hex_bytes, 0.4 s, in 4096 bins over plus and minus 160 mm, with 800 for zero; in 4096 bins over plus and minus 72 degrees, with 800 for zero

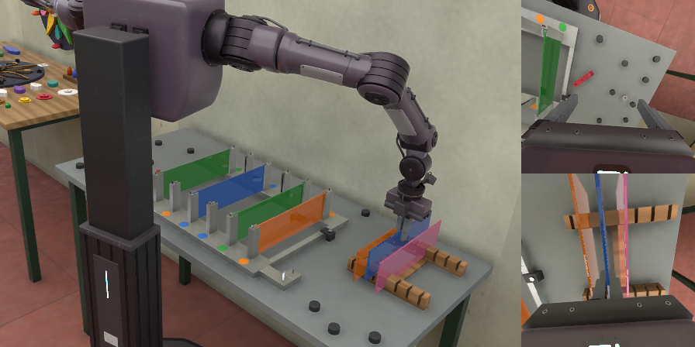R 424 789 1294, 0 100 0, 72 0 -69, 4. L -370 624 1785, 0 100 0, -86 0 51, 110. Base. Camera 891, 2 44 90, 100 -6 0

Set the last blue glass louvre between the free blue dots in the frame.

7DA76B440800800800FF88037FE7FE800800800000800800800
